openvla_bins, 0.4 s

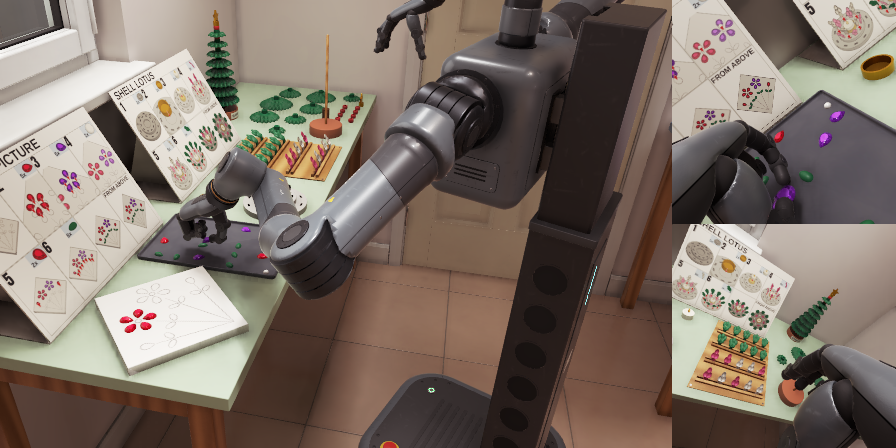R 159 -427 1453, -3 87 50, -83 -30 47, 96, tips 17 -13 122, 29 106 123, 6 107 125, -18 107 121. L -272 36 1234, 0 83 56, 95 17 -25, 5, tips 17 -31 107, 25 -58 109, 6 -45 65, -13 -42 58. Camera 1455, 3 -86 -50

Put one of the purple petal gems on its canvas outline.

128 128 128 128 128 128 255 128 128 128 128 128 128 128 128 128 128 128 128 111 153 85 127 177 156 0 128 128 128 128 128 128 128 128 128 128 128 128
